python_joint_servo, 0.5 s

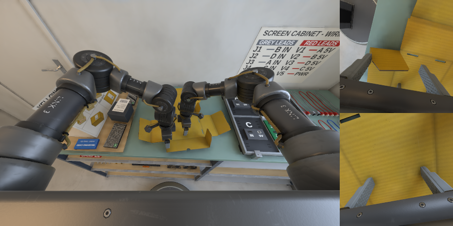R joints 84 9 -112 86 -67 -4 73, 506 -90 15, 0 0 -100, -100 -8 0, 99. L joints 92 0 -111 107 -69 -4 112, 403 18 76, -1 0 -100, 99 11 -1, 101. Torso joints 819. Base. Head 0 52. Camera 120 0 648, 62 0 -79, 0 -100 0
right.servo_j([1.467, 0.164, -1.957, 1.509, -1.163, -0.076, 1.270])
right.gripper.move(0.099)
left.servo_j([1.599, 0.006, -1.936, 1.866, -1.206, -0.064, 1.951])
left.gripper.move(0.101)
torso.move(0.819)
base.move(0.000, 0.000, 0.000)
head.move(-0.001, 0.908)

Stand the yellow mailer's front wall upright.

right.servo_j([1.444, 0.158, -1.971, 1.483, -1.141, -0.088, 1.252])
left.servo_j([1.651, 0.025, -1.954, 1.683, -1.183, 0.044, 1.761])
left.gripper.move(0.100)
